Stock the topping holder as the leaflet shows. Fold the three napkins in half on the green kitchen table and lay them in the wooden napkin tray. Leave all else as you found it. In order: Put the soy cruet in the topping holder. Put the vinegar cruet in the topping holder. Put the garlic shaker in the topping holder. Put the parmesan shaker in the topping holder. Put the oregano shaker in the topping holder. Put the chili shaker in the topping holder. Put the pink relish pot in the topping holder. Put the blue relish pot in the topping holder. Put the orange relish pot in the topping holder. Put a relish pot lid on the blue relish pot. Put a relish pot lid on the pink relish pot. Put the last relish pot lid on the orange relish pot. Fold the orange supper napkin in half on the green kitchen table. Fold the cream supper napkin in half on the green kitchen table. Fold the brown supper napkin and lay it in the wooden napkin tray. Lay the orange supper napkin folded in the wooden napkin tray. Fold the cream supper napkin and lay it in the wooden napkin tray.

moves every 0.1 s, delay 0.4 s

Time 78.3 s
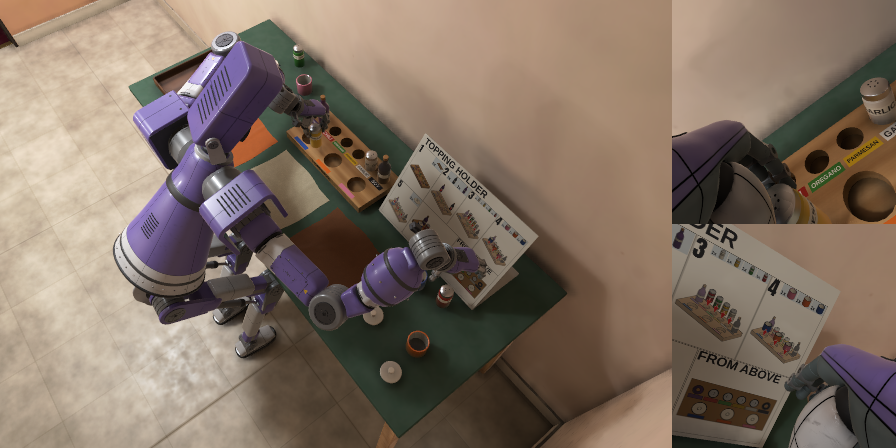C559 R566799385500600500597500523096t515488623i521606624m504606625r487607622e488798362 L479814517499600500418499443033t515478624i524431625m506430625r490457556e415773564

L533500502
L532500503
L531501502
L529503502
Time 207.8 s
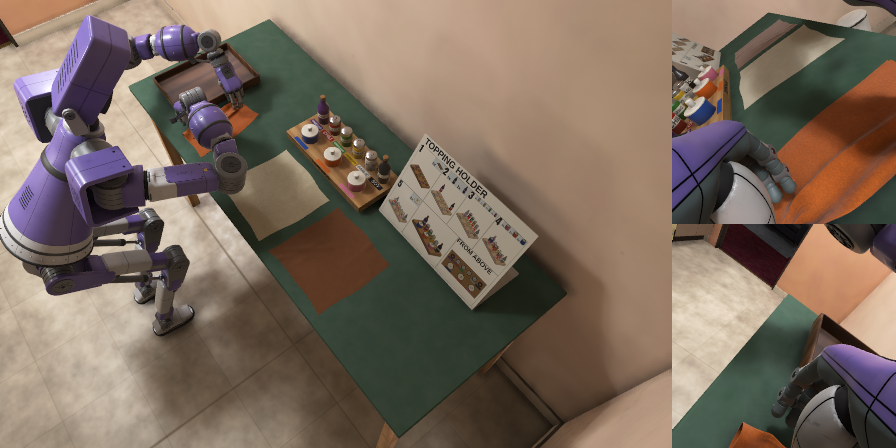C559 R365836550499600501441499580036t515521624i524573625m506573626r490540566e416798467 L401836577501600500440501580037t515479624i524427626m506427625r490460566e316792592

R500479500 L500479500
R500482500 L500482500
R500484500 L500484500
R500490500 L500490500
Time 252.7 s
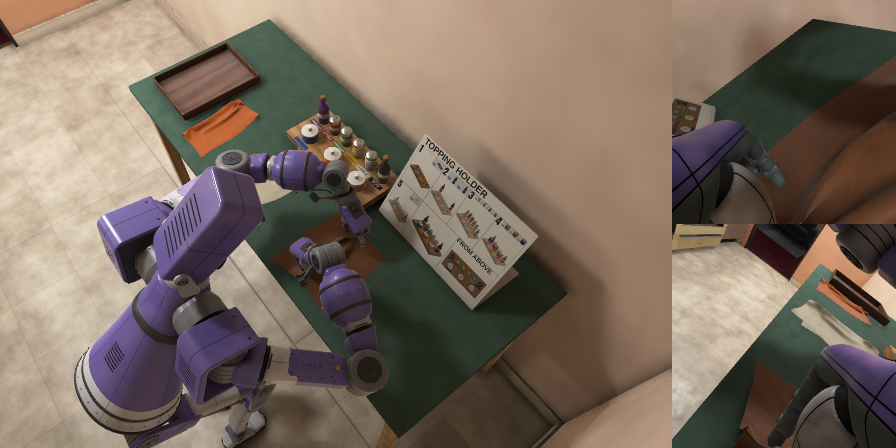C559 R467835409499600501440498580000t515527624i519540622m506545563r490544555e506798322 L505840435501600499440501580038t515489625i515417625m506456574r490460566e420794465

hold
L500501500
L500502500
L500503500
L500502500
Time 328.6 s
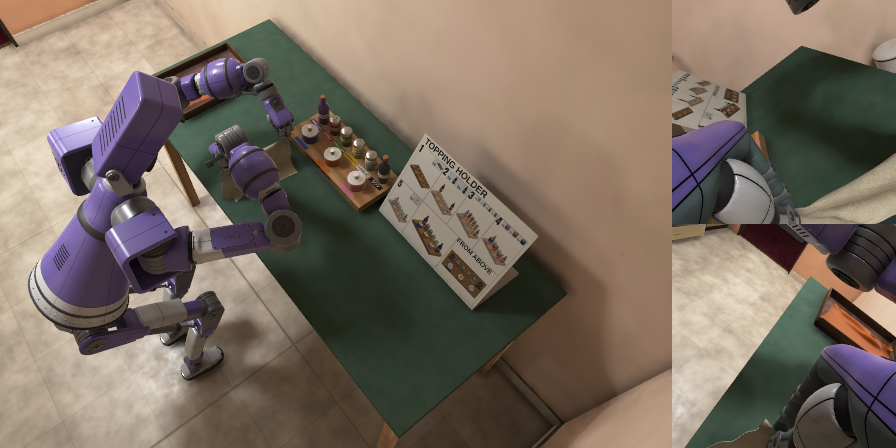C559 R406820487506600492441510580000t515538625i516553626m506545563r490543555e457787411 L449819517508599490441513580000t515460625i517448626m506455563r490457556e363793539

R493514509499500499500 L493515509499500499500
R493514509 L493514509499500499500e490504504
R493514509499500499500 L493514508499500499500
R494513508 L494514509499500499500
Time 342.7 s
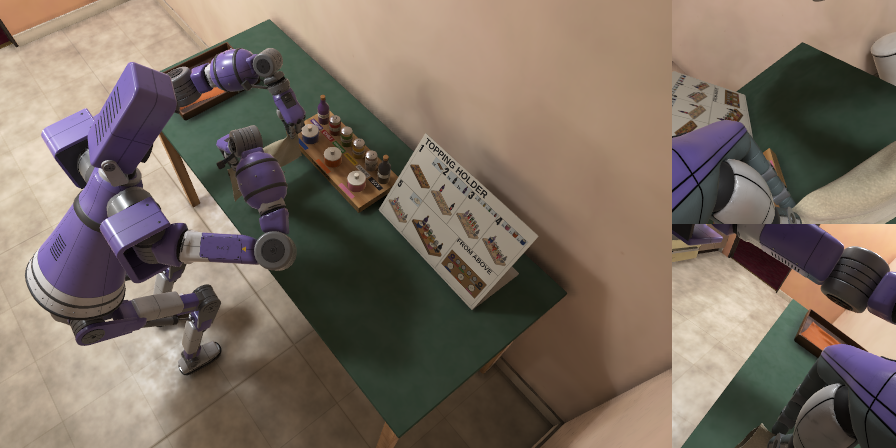C559 R416800476499600501441499580000t514538624i517552626m507545563r490543555e453780393 L458801506501600499441501580000t515462625i517448626m507455563r490457556e377777533

B504534500
B504536500
B504537500
B504538500
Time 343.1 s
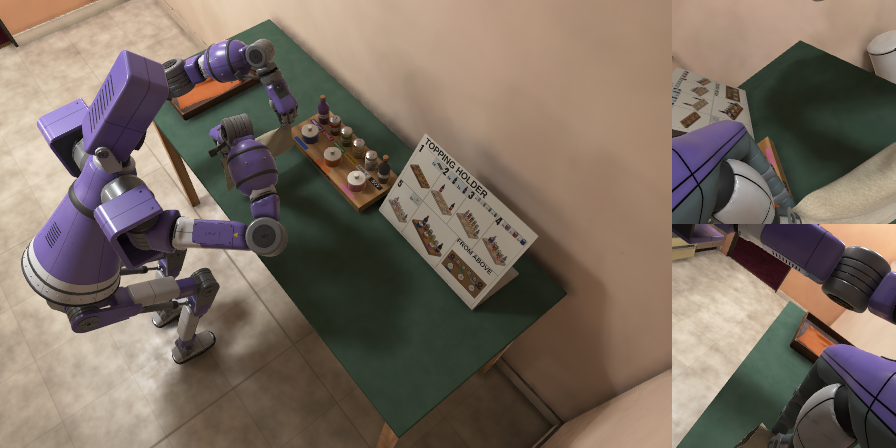C559 R410800486499600501440499580000t514538624i517552626m507545563r490543555e448780404 L452800516501600499441501580000t515462625i517448626m507455563r490457556e371777543

B505539500
B505540500
B505540500
B504541500
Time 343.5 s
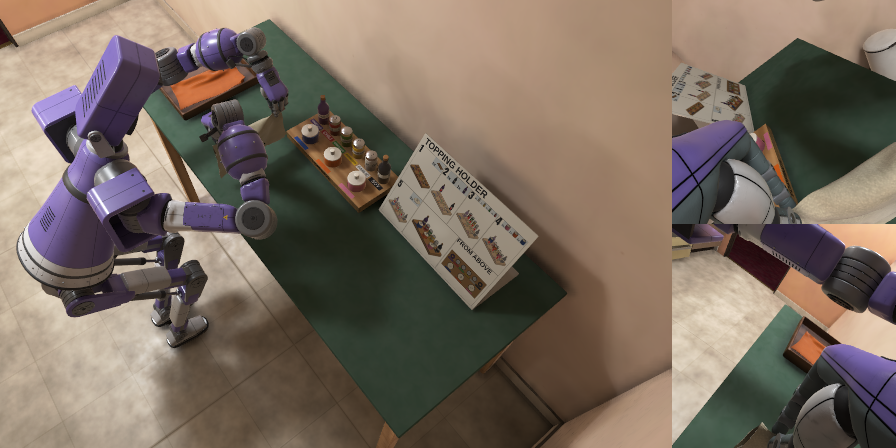C559 R401800501499600501440499580000t514538624i517552626m507545563r490543555e438780420 L443800531501600499441501580000t515462625i517448626m507455563r490457556e361777560

B504541500
B504540500
B505540500
B505540500
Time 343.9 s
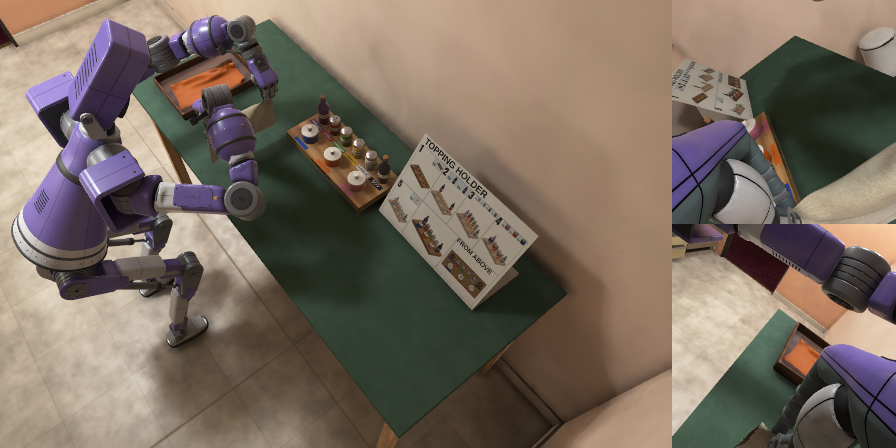C559 R393800516499600501440499580000t514538624i517552626m507545563r490543555e429780435 L435800546501600499441501580000t515462625i517448626m507455563r490457556e353777575

B505539500
B504538500
B504535500
B504534500
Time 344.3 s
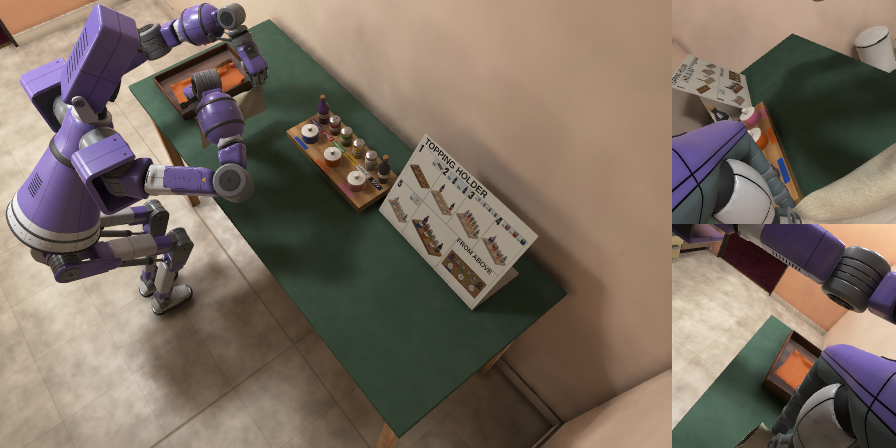C559 R384800531499600501440499580000t514538624i517552626m507545563r490543555e421780450 L426800561501600499441501580000t515462625i517448626m507455563r490457556e344777590

B504532499
B503531499
B503528500
B503525501
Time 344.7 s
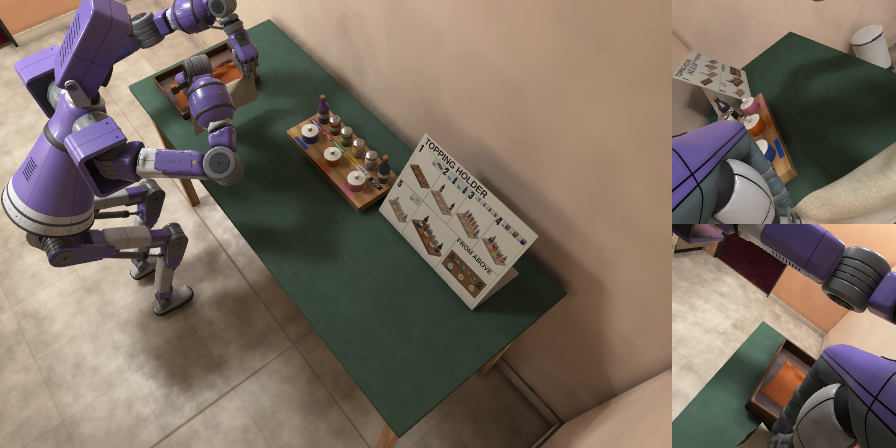C559 R377800543499600501440499580000t514538624i517552626m507545563r490543555e415780460 L419800573501600499441502580000t515462625i517448626m507455563r490457556e338777600

B503523500
B502521500
B502517500
B501514500
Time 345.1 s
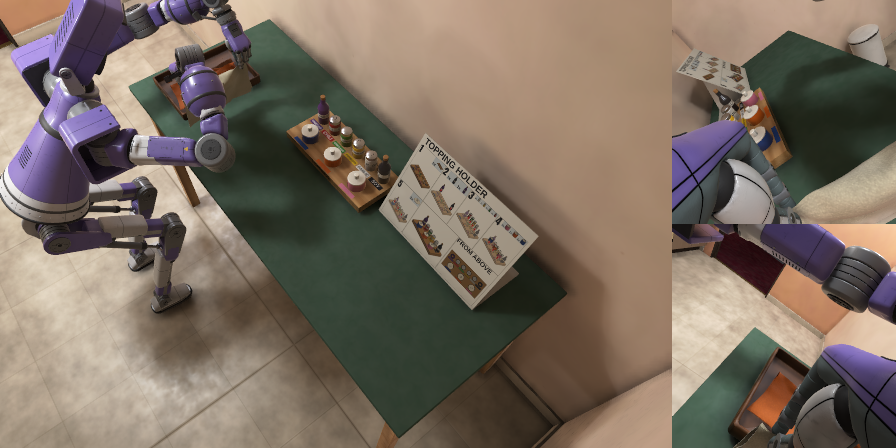C559 R371800554499600501441499580000t514538624i517552626m507545563r490543555e408780471 L413800584501600499441502580000t515462625i517448626m507455563r490457556e332777611

B501512500
B501509500
B501506500
hold
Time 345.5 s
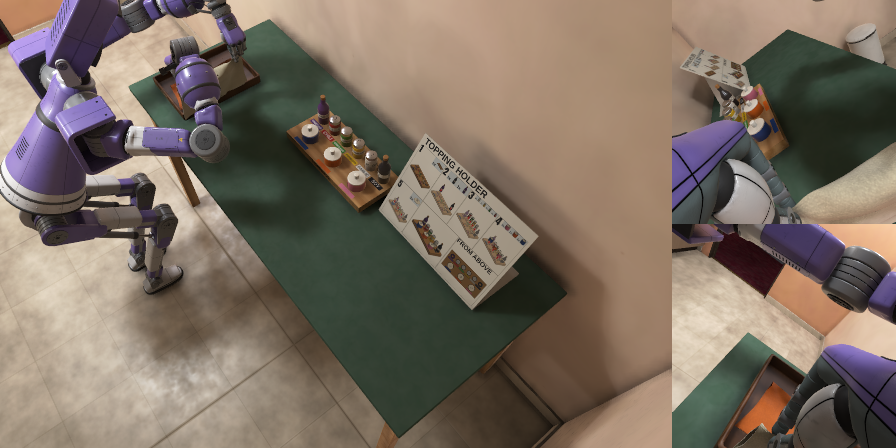C559 R366800563500600501441499580000t514538624i517552626m507545563r490543555e403780480 L408800592501600499441502580000t515462625i517448626m507455563r490457556e327777620

hold
hold
hold
hold
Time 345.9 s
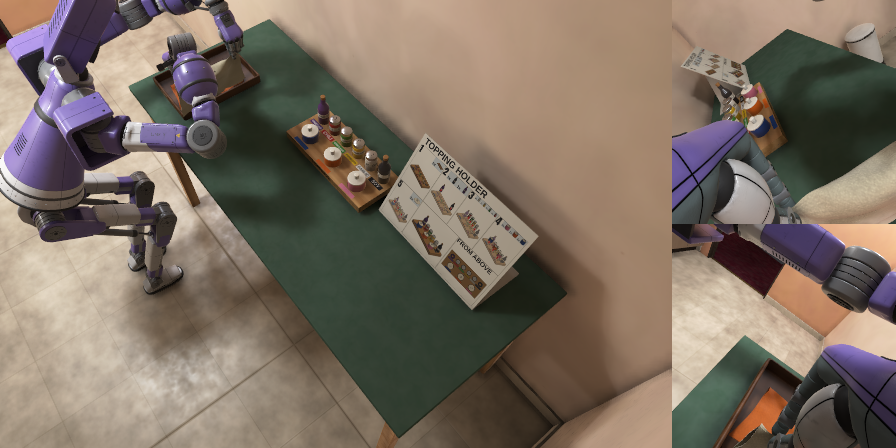C559 R364800566500600501441499580000t514538624i517552626m507545563r490543555e402780483 L406800595501600499441502580000t515462625i517448626m507455563r490457556e325777622

hold
hold
hold
hold
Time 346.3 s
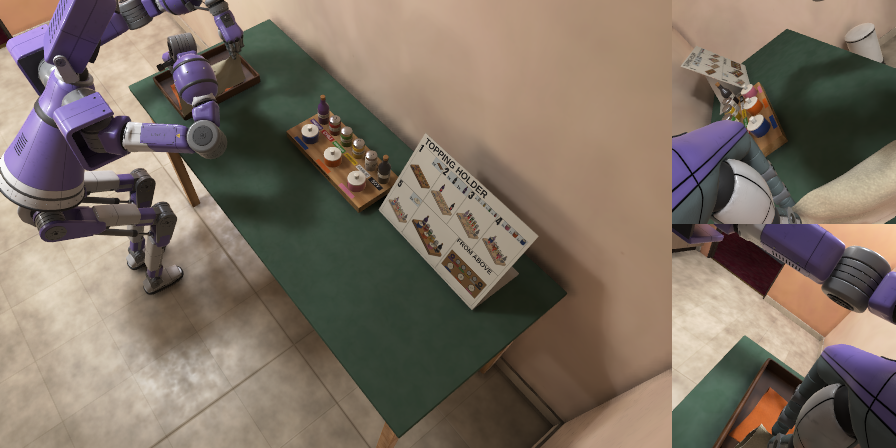C559 R364800565499600501441499580000t514538624i517552626m507545563r490543555e402780483 L407800595501600499441502580000t515462625i517448626m507455563r490457556e326777622

hold
hold
hold
hold
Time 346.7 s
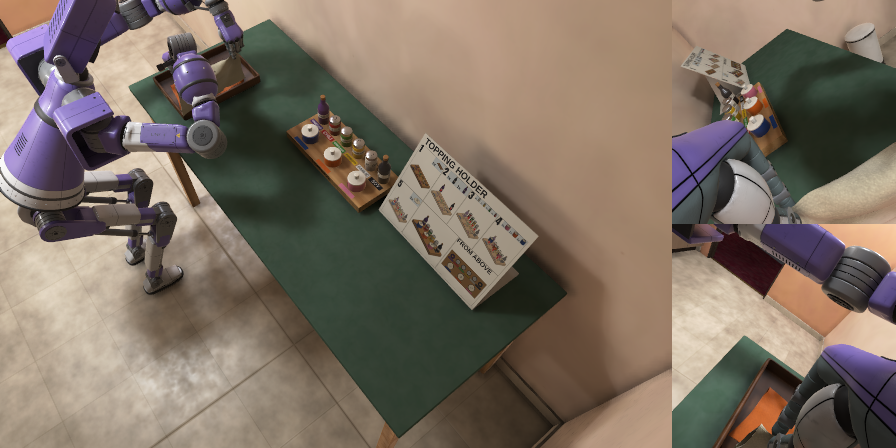C559 R364800565499600501441499580000t514538624i517552626m507545563r490543555e402780483 L407800595501600499441502580000t515462625i517448626m507455563r490457556e325777622

hold
hold
hold
hold
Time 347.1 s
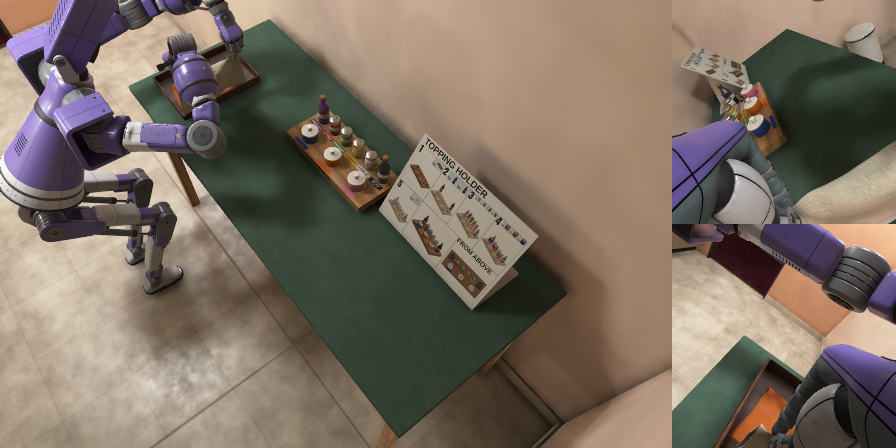C559 R364800565499600501441499580000t514538624i517552626m507545563r490543555e402780483 L407800595501600499441502580000t515462625i517448626m507455563r490457556e325777622

hold
hold
hold
hold
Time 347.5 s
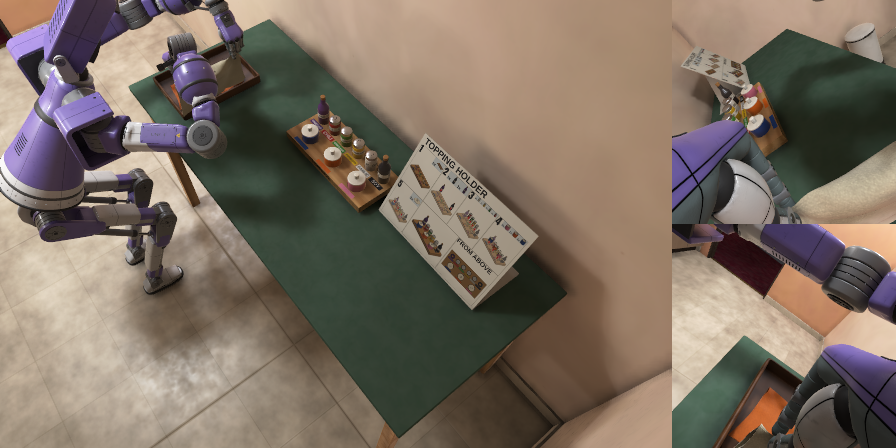C559 R364800565499600501441499580000t514538624i517552626m507545563r490543555e402780483 L407800595501600499441502580000t515462625i517448626m507455563r490457556e325777622

hold
R504504506 L504505506499500500500
R507509513499500499500 L507509513499500499500
R507511517 L507512516498500499500
R505510516499500499500 L505511516498500498500
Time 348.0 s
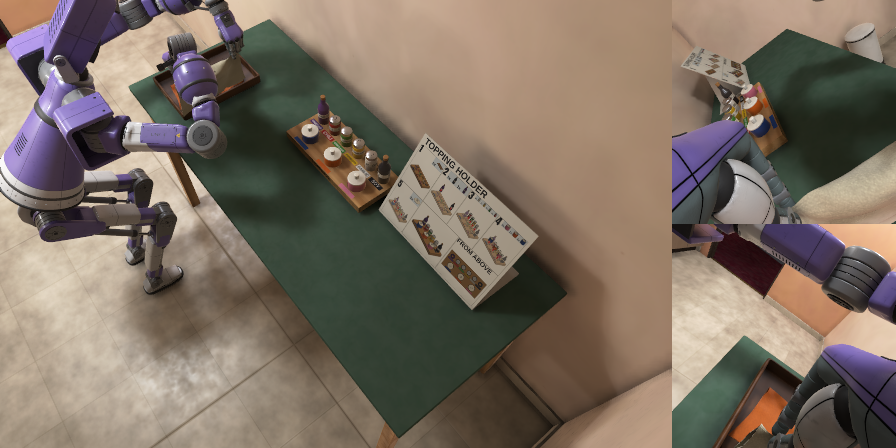C559 R364800565499600501441499580000t514538624i517552626m507545563r490543555e402780483 L407800595501600499441502580000t515462625i517448626m507455563r490457556e325777622

R502510514499500499500 L502510514
R500511514499500499500 L500511514498500498500
R498511513499500499500 L498511513
R495511513498500498500 L495511513498500498500
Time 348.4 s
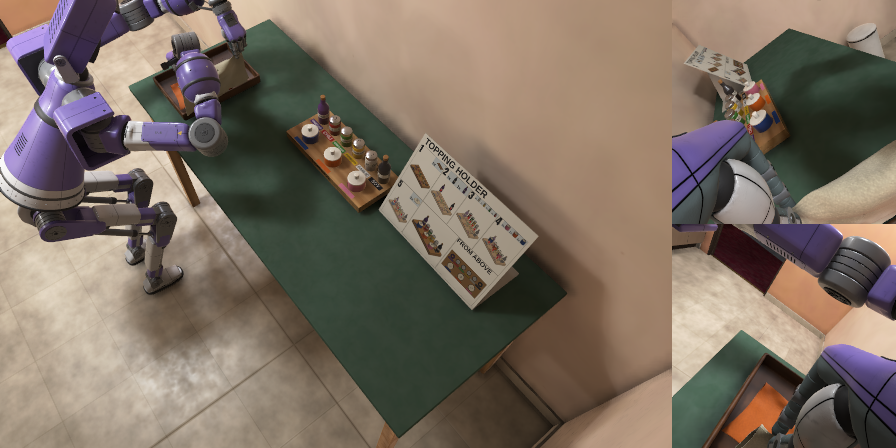C559 R366803570500600500440500580000t514538624i517552626m507545563r490543555e402781487 L409804599502600497441503580000t515462625i517448626m507455563r490457556e326778621

R492510513 L492510513498500498500
R491510514499500498500 L490510514497500498500
R490510514498500498500 L490510515497500498500
R489511515498500498500 L489511516497500498500
